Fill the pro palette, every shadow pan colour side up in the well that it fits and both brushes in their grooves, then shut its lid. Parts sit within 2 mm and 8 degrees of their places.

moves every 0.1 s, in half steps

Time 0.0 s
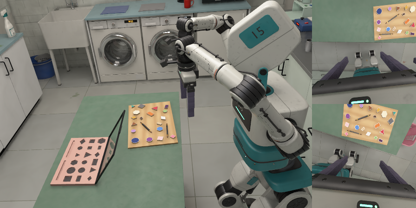C533 R529675573500600500487500599128e584627621 L524669498500600500487500599128e566618438

hold
R500496500 L500496500
R500486500e500484500 L500484500e500484500
R500470500e500468500 L500470500e500468500
R500458500e500458500 L500458500e500458500
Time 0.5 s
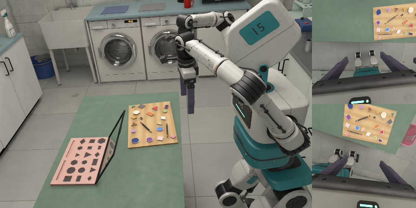C533 R529670573500600500487500599128e584624621 L524664498500600500487500599128e566614438

R500448500e500456498 L500450500e500458502
R500450500e500456498 L500450500e500458502
R500456500e500458500 L500456500e500458500
R500458500e500458500 L500458500e500458500
R500460500e500458500 L500460500e500458500
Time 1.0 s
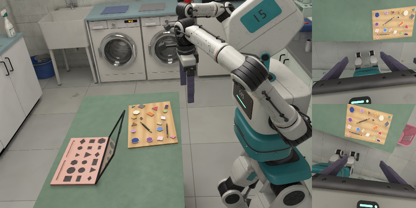C533 R529657573500600500487500599128e584612620 L524651498500600500487500599128e566603438

R500460500e500458500 L500460500e500458500
R500460500e500458500 L500460500e500458500
R500458500e500458500 L500458500e500458500
R500458500e500458500 L500458500e500458500
R500466500e500462502 L500466500e500460498
